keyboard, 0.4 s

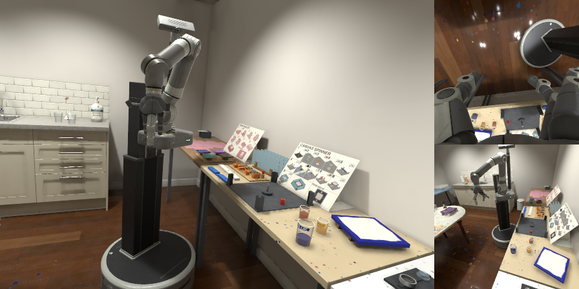R -246 206 970, 0 100 -1, -19 1 98, 101, tips 0 -69 176, 30 122 160, 0 56 178, -30 122 160. Base. Camera 516, 2 20 98, 99 -10 0

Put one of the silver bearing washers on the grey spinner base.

> d83 f23 w60 q27 x31 thumb 0 10 0 middle 0 -14 0
